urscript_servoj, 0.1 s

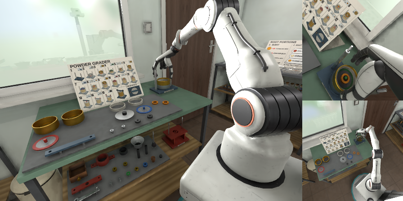R joints 41 42 63 18 65 -85, 699 -394 116, 0 0 -100, 98 19 0, 108, tips 21 2 177, 34 131 179, 9 131 178, -14 58 93, -31 56 82. Torso joints 405. Base. Camera 56 403 392, 63 -64 -43, -73 -68 -6
servoj([0.7107, 0.7407, 1.0993, 0.3079, 1.1264, -1.4783])
rq_move(53)
set_thumb([0.021, 0.002, 0.177])
set_index([0.034, 0.131, 0.179])
set_middle([0.009, 0.131, 0.178])
set_ring([-0.014, 0.058, 0.093])
set_little([-0.031, 0.056, 0.082])
set_torso([0.405])
set_base([0.000, 0.000, 0.0000])

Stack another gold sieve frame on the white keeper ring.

servoj([0.7093, 0.7207, 1.0377, 0.2505, 1.2090, -1.4481])
rq_move(42)
set_thumb([0.021, -0.001, 0.177])
set_index([0.034, 0.134, 0.178])
set_middle([0.009, 0.134, 0.178])
set_ring([-0.014, 0.058, 0.094])
set_little([-0.030, 0.056, 0.084])
